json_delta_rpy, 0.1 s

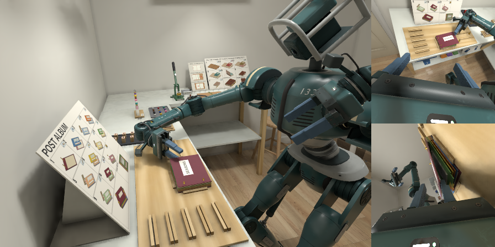R 485 -141 864, -42 88 -21, -2 -24 -97, 36. L 326 198 1065, 56 -50 -66, -63 -77 4, 110. Base. Camera 737 539 1269, -36 -86 -36, -91 40 -4

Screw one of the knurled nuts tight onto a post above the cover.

{"right": {"position": {"x": -2.5, "y": -9.6, "z": 6.6}, "rotation": {"roll": 0.4, "pitch": -1.4, "yaw": 0.0}, "grip": 0.28}}
